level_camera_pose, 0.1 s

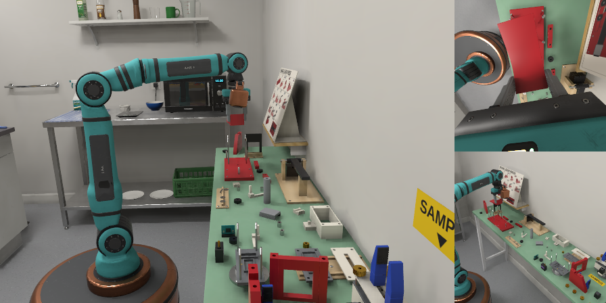R 33 257 1466, 0 100 -1, 99 0 15, 58. Camera 490, -1 26 96, 100 3 0
R508564616500600499599500515058

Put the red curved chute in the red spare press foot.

R508582622499600500600501501048
